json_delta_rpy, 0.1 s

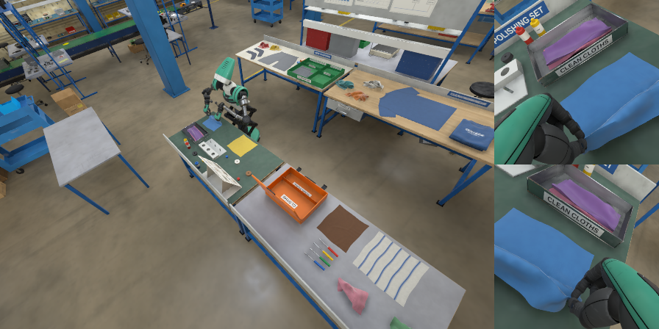R 368 -104 57, -23 16 -96, 97 7 -22, 0, tips 16 45 122, 16 59 124, 7 45 63, -10 43 56, -22 42 51. L 369 103 85, -23 -16 -96, -97 7 22, 0, tips 15 -37 124, 17 -50 124, 7 -45 63, -10 -43 56, -22 -42 51. Base. Camera 1298 1946 1656, -35 -53 -78, -74 66 -12

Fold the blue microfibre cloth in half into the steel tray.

{"right": {"position": {"x": -2.4, "y": -0.1, "z": -2.8}, "rotation": {"roll": 0.0, "pitch": 0.4, "yaw": 0.0}}, "left": {"position": {"x": -2.7, "y": -0.5, "z": -2.6}, "rotation": {"roll": 0.0, "pitch": 0.5, "yaw": 0.0}}}
